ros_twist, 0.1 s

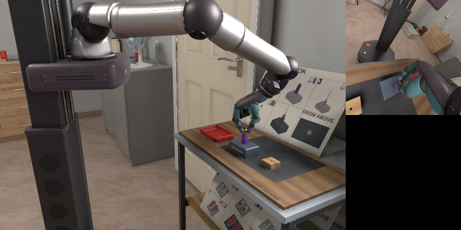R 545 -1 102, 1 0 -100, -91 40 -1, 6, tips 15 35 124, 25 56 126, 6 55 125, -10 43 56, -22 41 51. Base. Camera 273 -898 461, 3 95 -32, 100 -4 -3

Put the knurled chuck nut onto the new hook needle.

twist: {linear: {x: 0.000, y: 0.000, z: 0.000}, angular: {x: 0.03, y: 0.01, z: -2.14}}
gripper: {position: 0.000}
thumb: {thumb_x: 0.000, thumb_y: 0.000, thumb_z: 0.000}
index: {index_x: 0.000, index_y: 0.000, index_z: 0.000}
middle: {middle_x: 0.000, middle_y: 0.000, middle_z: 0.000}
ring: {ring_x: 0.000, ring_y: 0.000, ring_z: 0.000}
little: {little_x: 0.000, little_y: 0.000, little_z: 0.000}
cmd_vel: {linear: {x: 0.000, y: 0.000}, angular: {z: 0.00}}
